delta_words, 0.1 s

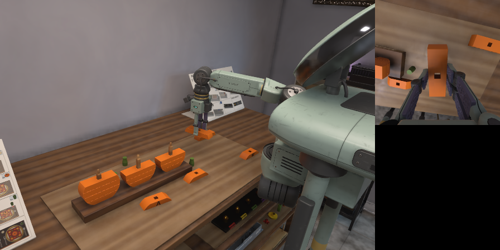R 81 520 1113, 0 100 1, 55 -1 83, 37. Base. Camera 654, 2 41 91, 100 -6 0

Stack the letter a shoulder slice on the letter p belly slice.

R left 32 up 22 near 47 cw 29 close 9 B500500500
